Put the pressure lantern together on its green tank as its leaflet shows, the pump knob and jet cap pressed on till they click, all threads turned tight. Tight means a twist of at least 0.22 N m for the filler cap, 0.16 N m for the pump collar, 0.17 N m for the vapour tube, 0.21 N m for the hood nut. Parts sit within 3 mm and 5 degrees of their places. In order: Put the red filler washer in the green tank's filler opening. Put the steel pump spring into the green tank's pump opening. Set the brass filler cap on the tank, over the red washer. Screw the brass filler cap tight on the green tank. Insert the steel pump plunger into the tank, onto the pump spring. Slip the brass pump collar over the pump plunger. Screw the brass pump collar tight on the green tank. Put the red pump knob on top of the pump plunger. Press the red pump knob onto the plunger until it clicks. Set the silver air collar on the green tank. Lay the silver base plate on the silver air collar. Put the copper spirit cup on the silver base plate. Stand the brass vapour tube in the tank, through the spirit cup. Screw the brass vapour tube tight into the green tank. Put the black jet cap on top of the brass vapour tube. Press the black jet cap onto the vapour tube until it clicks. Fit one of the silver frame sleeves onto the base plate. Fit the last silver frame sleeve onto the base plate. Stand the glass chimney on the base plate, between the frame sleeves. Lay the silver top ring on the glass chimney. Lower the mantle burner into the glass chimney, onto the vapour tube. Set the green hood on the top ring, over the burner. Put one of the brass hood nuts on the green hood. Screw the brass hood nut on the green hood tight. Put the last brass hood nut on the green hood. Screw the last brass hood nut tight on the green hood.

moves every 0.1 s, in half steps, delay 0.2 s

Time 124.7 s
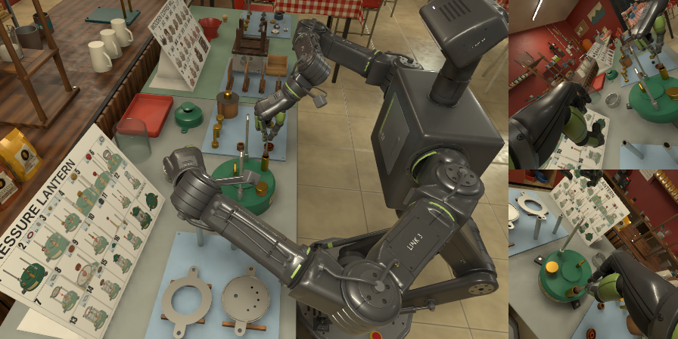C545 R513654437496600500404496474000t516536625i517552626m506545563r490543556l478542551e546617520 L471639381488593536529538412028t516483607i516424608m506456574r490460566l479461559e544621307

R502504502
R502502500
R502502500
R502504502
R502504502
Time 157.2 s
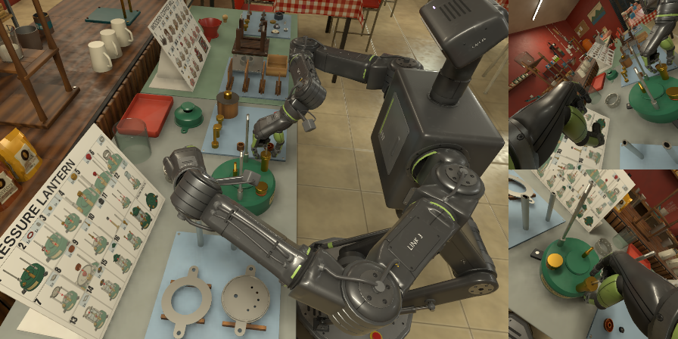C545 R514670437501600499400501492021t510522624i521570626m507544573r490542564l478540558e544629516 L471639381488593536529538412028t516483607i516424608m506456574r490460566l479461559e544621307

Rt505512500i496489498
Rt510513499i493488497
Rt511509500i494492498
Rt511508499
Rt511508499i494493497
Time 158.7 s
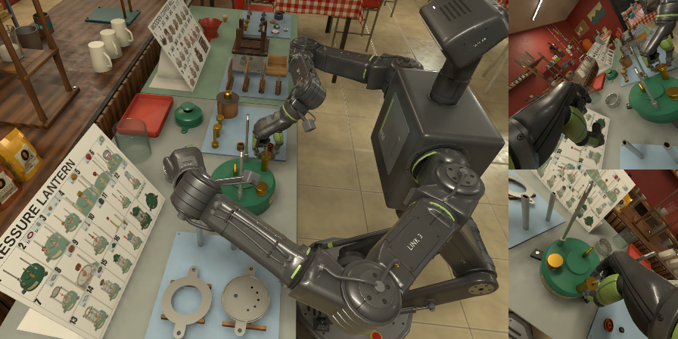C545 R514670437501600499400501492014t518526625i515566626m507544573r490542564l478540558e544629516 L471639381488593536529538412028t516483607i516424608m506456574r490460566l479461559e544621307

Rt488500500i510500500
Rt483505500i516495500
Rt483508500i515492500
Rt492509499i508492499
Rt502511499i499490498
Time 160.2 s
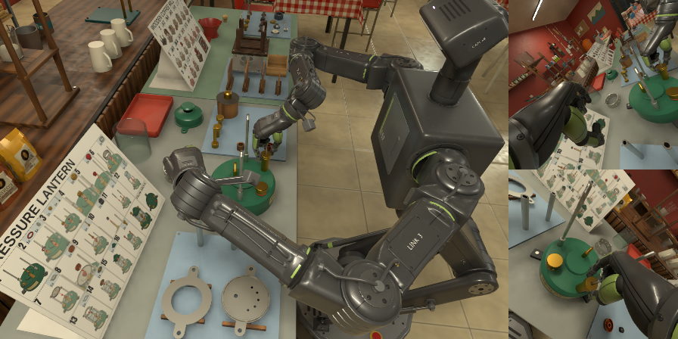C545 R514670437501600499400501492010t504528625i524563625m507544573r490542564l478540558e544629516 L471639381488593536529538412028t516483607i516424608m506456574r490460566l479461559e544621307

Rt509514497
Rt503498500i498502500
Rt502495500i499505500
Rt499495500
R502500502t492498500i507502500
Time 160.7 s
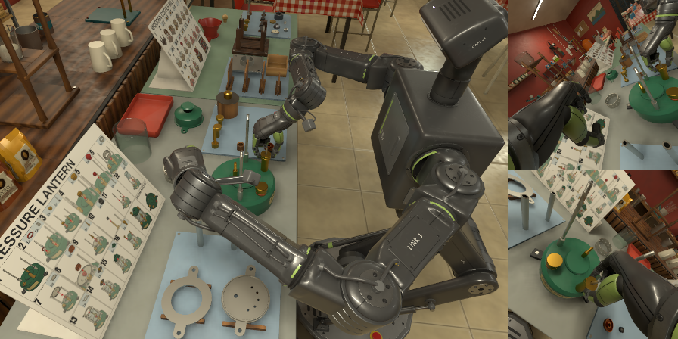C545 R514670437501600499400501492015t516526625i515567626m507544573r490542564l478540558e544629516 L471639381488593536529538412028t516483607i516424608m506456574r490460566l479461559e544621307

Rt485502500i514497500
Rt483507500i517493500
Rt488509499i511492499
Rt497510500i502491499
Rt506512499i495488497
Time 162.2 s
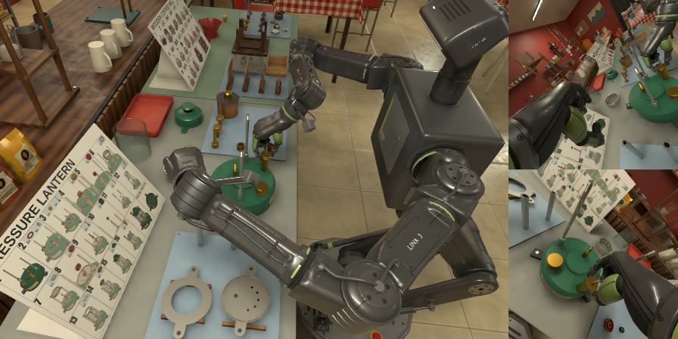C545 R514671437501600499400501492013t509526625i522564626m507544573r490542564l478540558e544629516 L471639381488593536529538412028t516483607i516424608m506456574r490460566l479461559e544621307

Rt502499500i498502500
Rt501496500i499505500
Rt499495500i499505500
Rt495497500i504503500
Rt487501500i511499500
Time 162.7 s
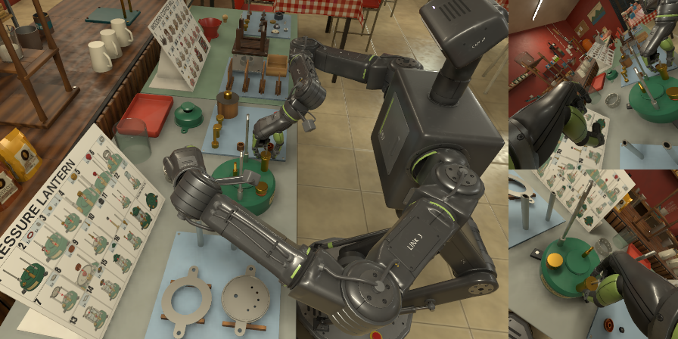C545 R514671437501600499400501492016t518525625i515567626m507544573r490542564l478540558e544629516 L471639381488593536529538412028t516483607i516424608m506456574r490460566l479461559e544621307

Rt482506500i516494500
Rt484508500i514492500
Rt494509499i506491499
Rt504511499i498489498
Rt510513499i493487497
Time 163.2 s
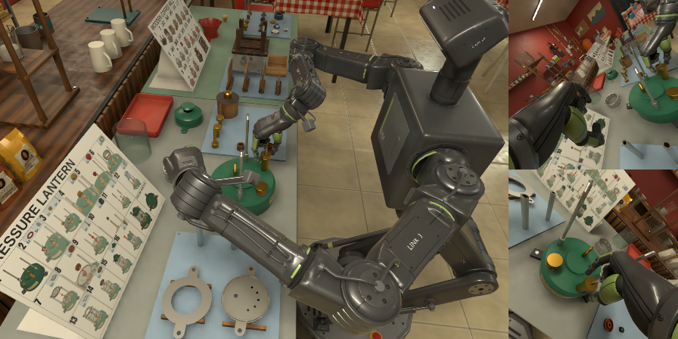C545 R514670437501600499400501492014t499526625i531566626m507544573r490542564l478540558e544629516 L471639381488593536529538412028t516483607i516424608m506456574r490460566l479461559e544621307

Rt511509500
Rt511507500i494492497
Rt512507499i494493497
Rt512508498i493493496
Rt513509498i492493497
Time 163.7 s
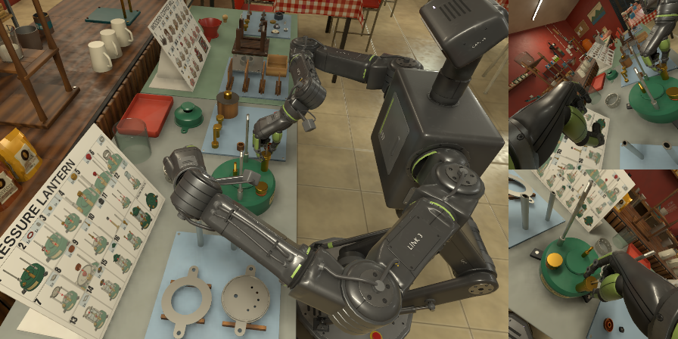C545 R514670437501600499400501492005t501531625i530558625m507544573r490542564l478540558e544629517 L471639381488593536529538412028t516483607i516424608m506456574r490460566l479461559e544621307

Rt513510497i492492496
Rt513511497i493491497
Rt512512496i494489496
Rt510513497i496488497
Rt505500500i497501500
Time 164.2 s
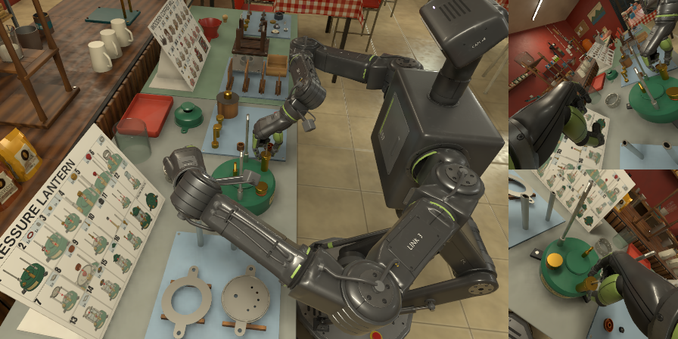C545 R514670437501600499400501492012t508527625i522564625m507544573r490542564l478540558e544629516 L471639381488593536529538412028t516483607i516424608m506456574r490460566l479461559e544621307

Rt503497500i499503500
Rt502495500i500505500
Rt498496500i502504500
Rt490499500i508501500
Rt483504500i514496500
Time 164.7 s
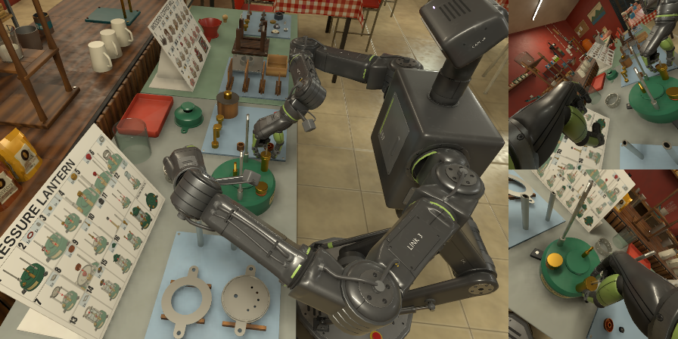C545 R514670437501600499400501492019t518523625i515569626m507544573r490542564l478540558e544629516 L471639381488593536529538412028t516483607i516424608m506456574r490460566l479461559e544621307

Rt483508500i516492500
Rt490509499i510492499
Rt500511499i501490498
Rt508513499i494488497
Rt510512499i492488497
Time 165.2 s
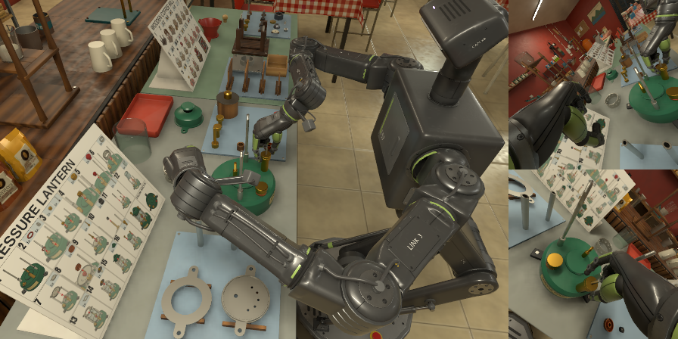C545 R514670437501600499400501492014t499526625i532565626m507544573r490542564l478540558e544629516 L471639381488593536529538412028t516483607i516424608m506456574r490460566l479461559e544621307

Rt511508500i494492498
Rt511507500i494493498
Rt512507499i494493497
Rt513508498i494493496
Rt513509497i493492496
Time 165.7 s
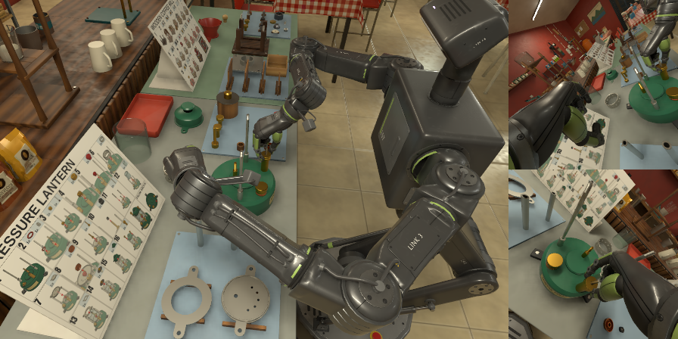C545 R514670437501600499400501492006t501531625i529559625m507544573r490542564l478540558e544629516 L471639381488593536529538412028t516483607i516424608m506456574r490460566l479461559e544621307

Rt514511497i493492497
Rt512512497i493490497
Rt511513497i495489497
Rt509514496
Rt503498499i498502500
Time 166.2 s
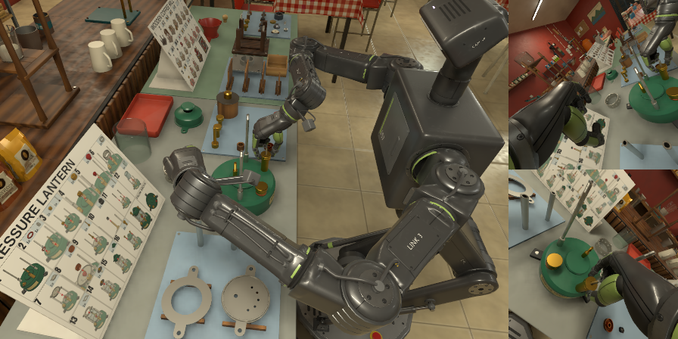C545 R514670437501600499400501492014t512526625i519565626m507544573r490542564l478540558e544629516 L471639381488593536529538412028t516483607i516424608m506456574r490460566l479461559e544621307

Rt502495500i499505500
R502500500t500495500
Rt493497500i505503500
Rt486502500i513499500
R502498502t482507500i517494500
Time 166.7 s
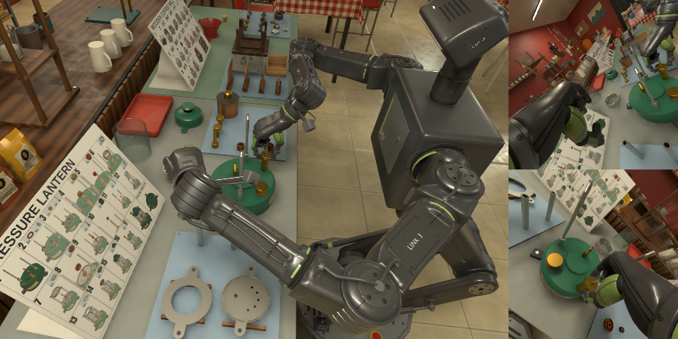C545 R514671437501600499400501492020t517522625i514570626m507544573r490542564l478540558e544629516 L471639381488593536529538412028t516483607i516424608m506456574r490460566l479461559e544621307

Rt487509500i513491500
Rt496510500i504491499
Rt505512499i496489497
Rt510513499i493487497
Rt511508500i494491498
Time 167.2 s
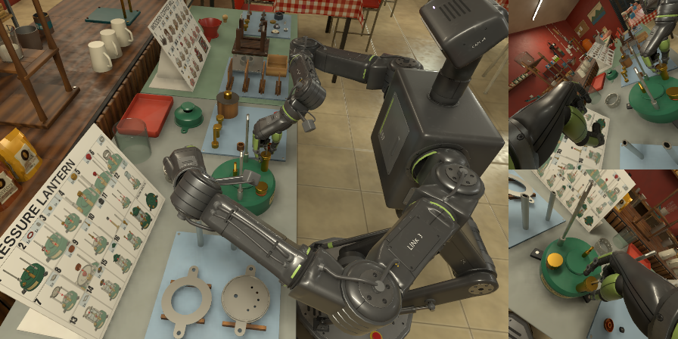C545 R514671437501600499400501492009t498530625i533562626m507544573r490542564l478540558e544629516 L471639381488593536529538412028t516483607i516424608m506456574r490460566l479461559e544621307

Rt511507499
Rt512507499i493492497
Rt513508498i493492496
Rt513509498i492492496
Rt513510497i492492496
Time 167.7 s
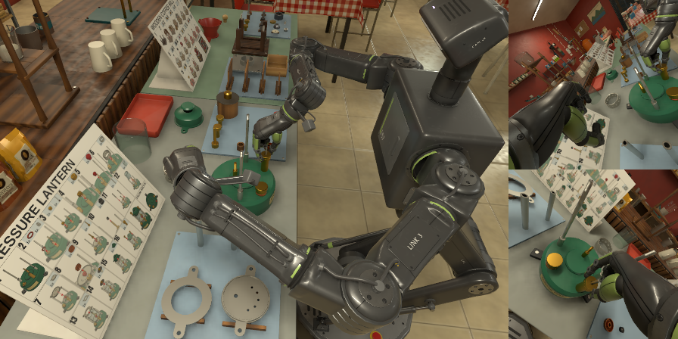C545 R514671437501600499400501492007t502530625i529560626m507544573r490542564l478540558e544629517 L471639381488593536529538412028t516483607i516424608m506456574r490460566l479461559e544621307

Rt513511497i493490496
Rt512513496i495489496
Rt510514496
Rt504500500i497501500
Rt502497500i498504500
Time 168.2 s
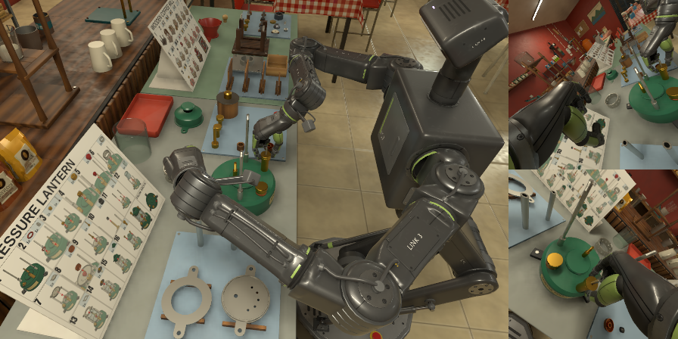C545 R514671437501600499400501492014t513526625i517565626m507544573r490542564l478540558e544630516 L471639381488593536529538412028t516483607i516424608m506456574r490460566l479461559e544621307

Rt501495500i499505500
Rt497496500i503503500
Rt489500500i510500500
Rt483505500i516495500
Rt483509500i515492500
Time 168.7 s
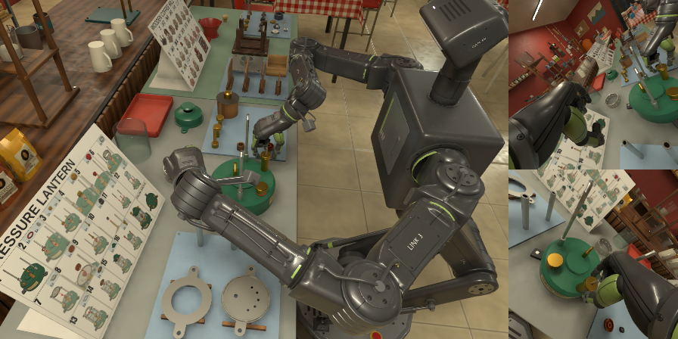C545 R514671437501600499400501492021t517522625i515571626m507544573r490542564l478540558e544629516 L471639381488593536529538412028t516483607i516424608m506456574r490460566l479461559e544621307

Rt491509499i507491499
Rt502511499i499490498
Rt509512499i494488497
Rt510512499i493489497
Rt511508500i494492498
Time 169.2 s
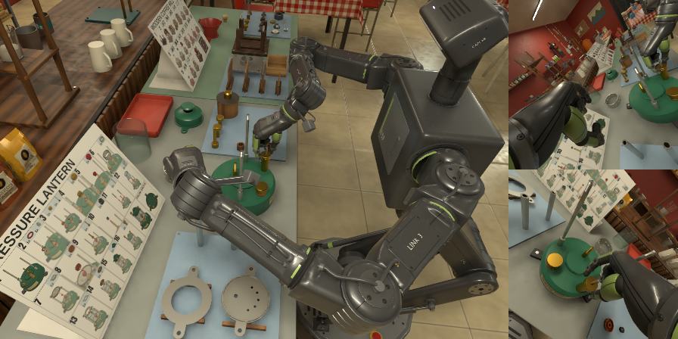C545 R514671437501600499400501492006t498531624i532560625m507544573r490542564l478540558e544629516 L471639381488593536529538412028t516483607i516424608m506456574r490460566l479461559e544621307

Rt512507499i494493497
Rt512508499i493493497
Rt513509498i493493497
Rt513510497i493492496
Rt513511496i493491496
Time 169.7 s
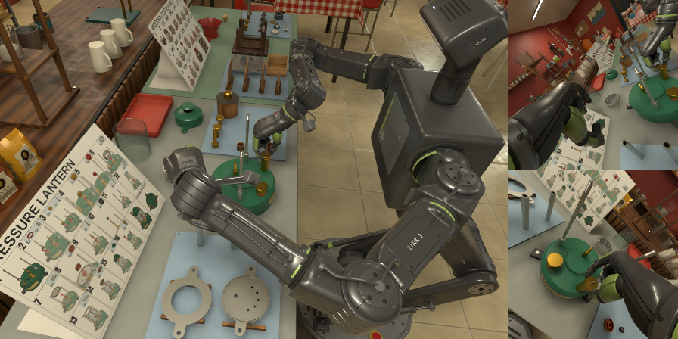C545 R514671437501600499400501492008t503529625i527561625m507544573r490542564l478540558e544629516 L471639381488593536529538412028t516483607i516424608m506456574r490460566l479461559e544621307

Rt512512496i494490496
Rt511513497i496489497
Rt508514497
Rt503498500i498503500
Rt502495500i499505500
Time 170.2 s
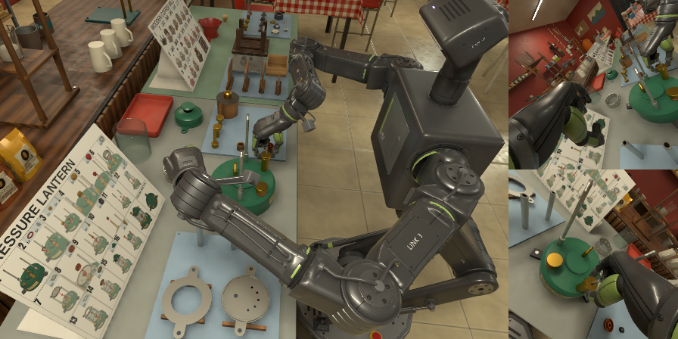C545 R514671437501600499400501492014t513526625i517565625m507544573r490542564l478540558e544629517 L471639381488593536529538412028t516483607i516424608m506456574r490460566l479461559e544621307

Rt499495500i500505500
Rt492498500i507502500
Rt484503500i513497500
Rt482507500i516493500
Rt488509500i511492500
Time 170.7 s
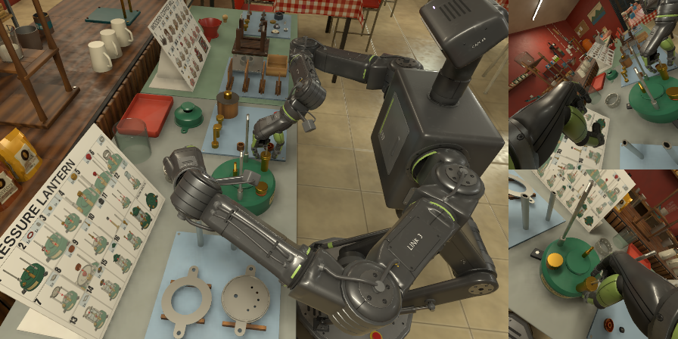C545 R514671437501600499400501492021t515521625i517571625m507544573r490542564l478540558e544629516 L471639381488593536529538412028t516483607i516424608m506456574r490460566l479461559e544621307

Rt498510500i503491499
Rt507512499i496488497
Rt510513499i492487497
Rt511508500i494492498
Rt511508499
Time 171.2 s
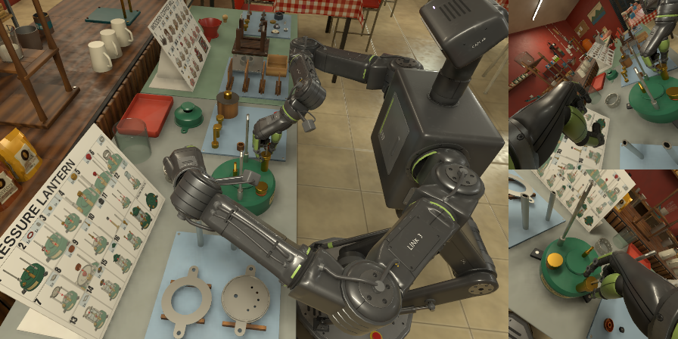C545 R514671437501600499400501492005t499532625i531559625m507544573r490542564l478540558e544629516 L471639381488593536529538412028t516483607i516424608m506456574r490460566l479461559e544621307

Rt512508499i494493497
R502500502t512509498i493493496
Rt513510497i492493496
Rt514511497i493492496
Rt513512496i494490496
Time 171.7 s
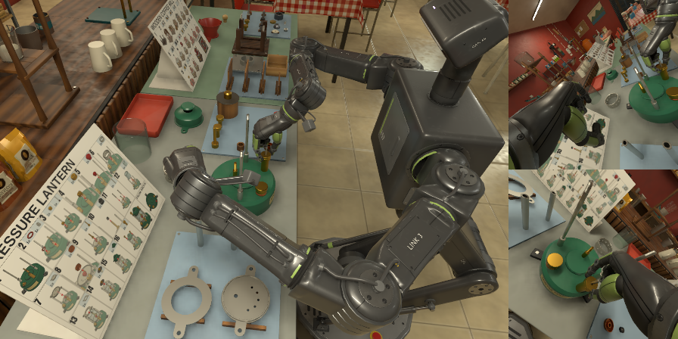C545 R514671437501600499400501492009t503529625i527561625m507544573r490542564l478540558e544629516 L471639381488593536529538412028t516483607i516424608m506456574r490460566l479461559e544621307

Rt511513496i495489496
Rt509513496i497488497
Rt503499500i497501501
Rt502496500i499504501
Rt500495500i499504500
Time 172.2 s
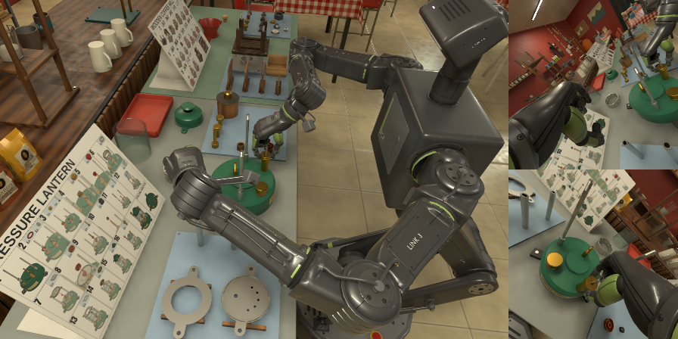C545 R514671438501600499400501492014t516526625i516566625m507544573r490542564l478540558e544630517 L471639381488593536529538412028t516483607i516424608m506456574r490460566l479461559e544621307

Rt495496500i504503499
Rt487500500i511499499
Rt482506500i516495500
Rt485509500i515492500
Rt494510500i506491500
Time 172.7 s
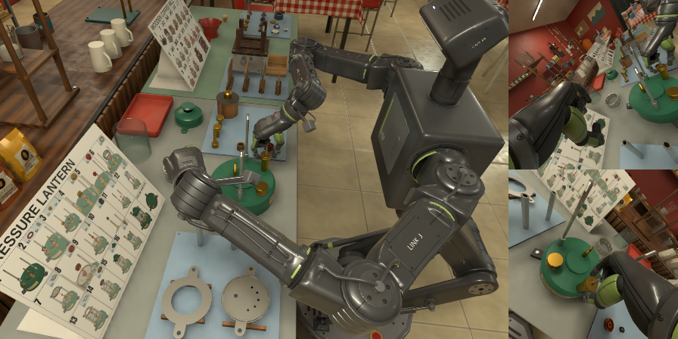C545 R514671437501600499400501492021t511521625i520570625m507544573r490542564l478540558e544630516 L471639381488593536529538412028t516483607i516424608m506456574r490460566l479461559e544621307

Rt504511499i498489498
Rt510513499i493487497
Rt512508499i494491497
Ri494492497
Rt511508499i493492497
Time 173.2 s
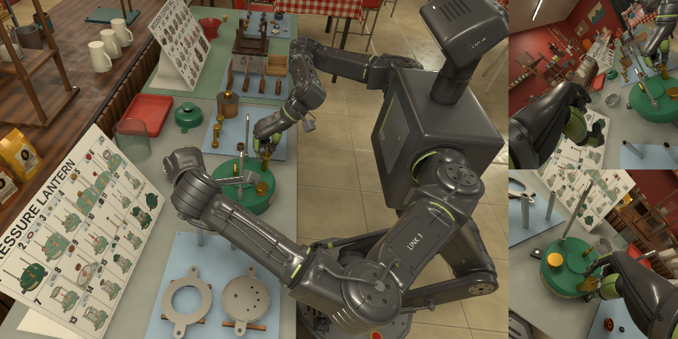C545 R514671437501600499400501492004t499532625i531559625m507544573r490542564l478540558e544630516 L471639381488593536529538412028t516483607i516424608m506456574r490460566l479461559e544621307

Rt512508499i493493497
Rt512509498i492493497
Rt513510497i492492496
Rt513511496i493490496
Rt511513496i494489496
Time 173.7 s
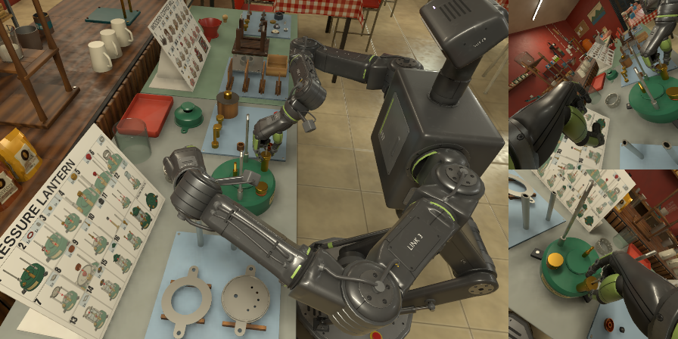C545 R514671437501600499400501492010t505528625i526562626m507544573r490542564l478540558e544630516 L471639381488593536529538412028t516483607i516424608m506456574r490460566l479461559e544621307

Rt508513496
Rt503500500i497501500
Rt501497500i499503500
Rt500495500i499505500
Rt497496500i501503500
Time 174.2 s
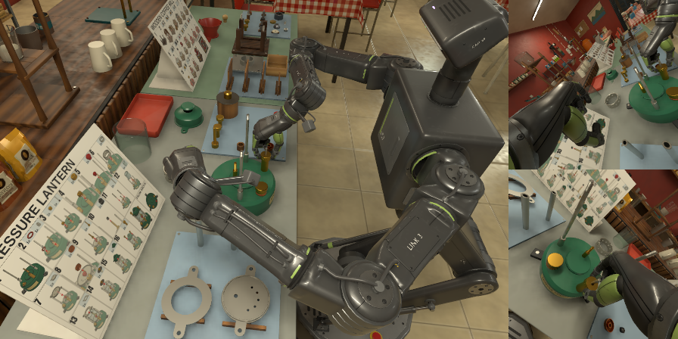C545 R514671437501600499400501492015t518526625i515566625m507544573r490542564l478540558e544630516 L471639381488593536529538412028t516483607i516424608m506456574r490460566l479461559e544621307

Rt490499500i508501500
Rt484504500i515496500
Rt483508500i516492500
Rt490509499i510491499
Rt499510499i500490498
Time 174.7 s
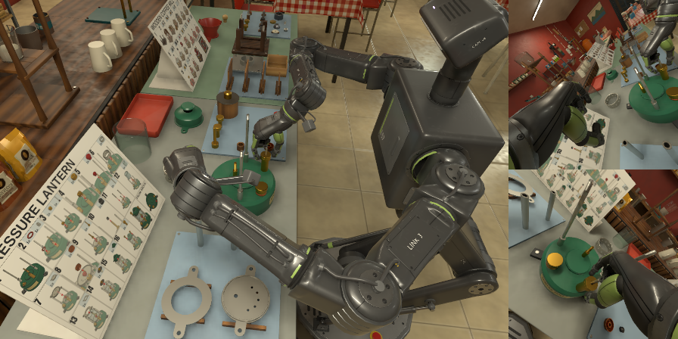C545 R514671437501600499400501492020t508522625i524570626m507544573r490542564l478540558e544630517 L471639381488593536529538412028t516483607i516424608m506456574r490460566l479461559e544621307

Rt508512499i494488497
Rt510512499i493488497
Rt511508500i494492498
Ri494492497
Rt512507499i493493497
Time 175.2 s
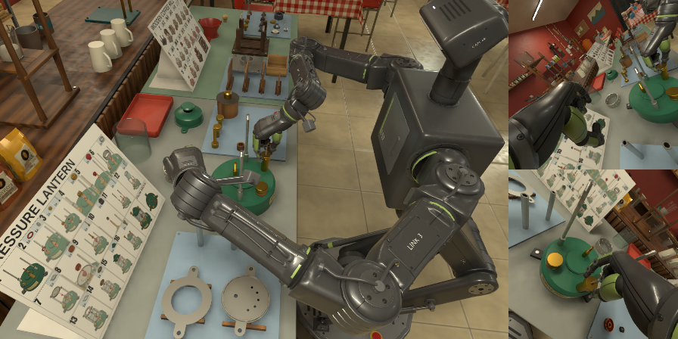C545 R514671437501600499400501492004t500532625i531558625m507544573r490542564l478540558e544630516 L471639381488593536529538412028t516483607i516424608m506456574r490460566l479461559e544621307

Rt513507498i493493496
Rt514508497i492492496
Rt514510497i492491496
Rt513511497i493490497
Rt511513497
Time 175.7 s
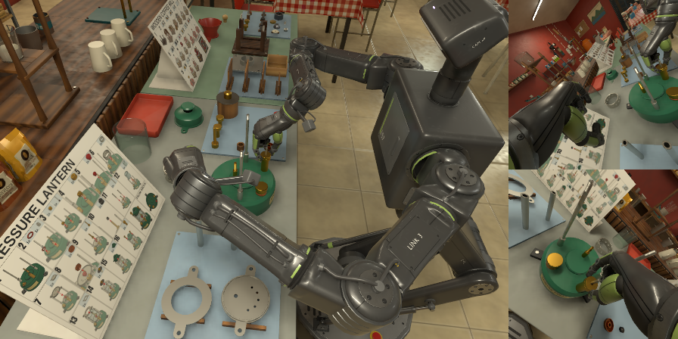C545 R514671437501600499400501492010t505528625i524563625m507544573r490542564l478540558e544629516 L471639381488593536529538412028t516483607i516424608m506456574r490460566l479461559e544621307

Rt509513497i498488497
Rt503498500i498501500
Rt501495500i498504500
R502500502t499495500i499504500
Rt493497500i505502500
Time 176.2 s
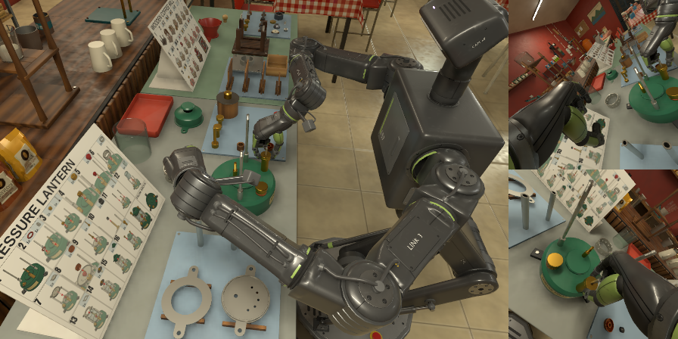C545 R514671437501600499400501492015t517526625i515567626m507544573r490542564l478540558e544629516 L471639381488593536529538412028t516483607i516424608m506456574r490460566l479461559e544621307

Rt486501500i513498500
Rt482506500i517494500
Rt487509499i513492499
Rt496510500i504491499
Rt505512499i496489498
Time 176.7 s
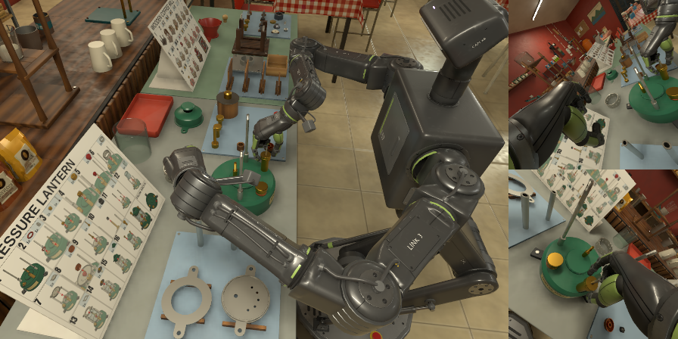C545 R514671437501600499400501492018t503523625i527568626m507544573r490542564l478540558e544630516 L471639381488593536529538412028t516483607i516424608m506456574r490460566l479461559e544621307

Rt510513499i493487497
Rt511508500i494491498
Rt511507499i494492497
Rt511508499i493492497
Rt512508498i493493496
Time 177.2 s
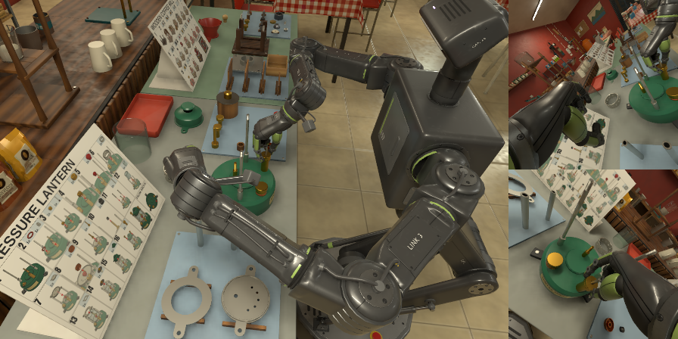C545 R514671437501600499400501492005t500532625i530559625m507544573r490542564l478540558e544630517 L471639381488593536529538412028t516483607i516424608m506456574r490460566l479461559e544621307

Rt512509497i492492496
Rt513510497i493492496
Rt512512496i493490496
Rt510513496i494489496
Rt509514496i497488497
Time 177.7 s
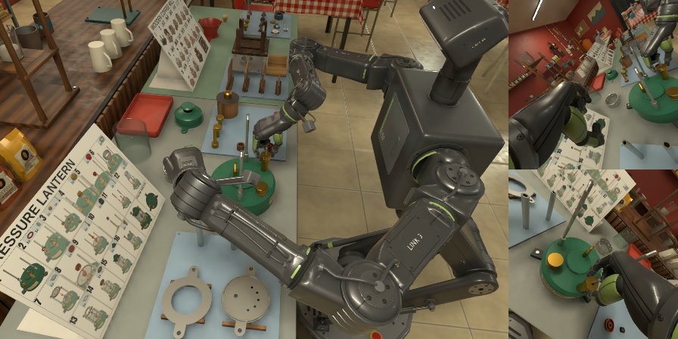C545 R514671437501600499400501492012t507527625i523563625m507544573r490542564l478540558e544630516 L471639381488593536529538412028t516483607i516424608m506456574r490460566l479461559e544621307

Rt503500500i498501500
Rt500496500i499504500
Rt500495500i499505500
Rt495496500i502503500
Rt489500500i510500500
